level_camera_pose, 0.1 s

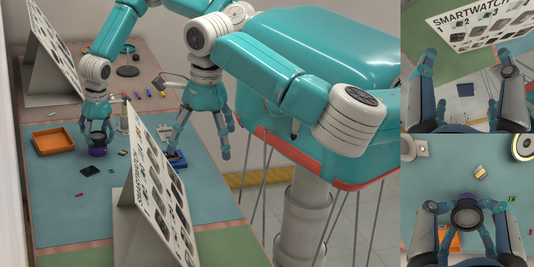R -243 939 1551, 0 100 0, -40 0 -92, 49, tips 0 -32 122, 31 0 123, 0 31 123, -31 0 123. L 38 626 1052, 0 100 0, -61 0 79, 126, tips 0 73 123, 73 0 123, 0 -73 123, -73 0 123. Base. Camera 991, 3 51 86, 100 -5 0
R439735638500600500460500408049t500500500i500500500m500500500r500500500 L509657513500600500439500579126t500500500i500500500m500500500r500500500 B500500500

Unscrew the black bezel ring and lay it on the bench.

R440737638500600500462500408034t500519493i473500488m500473488r527500488
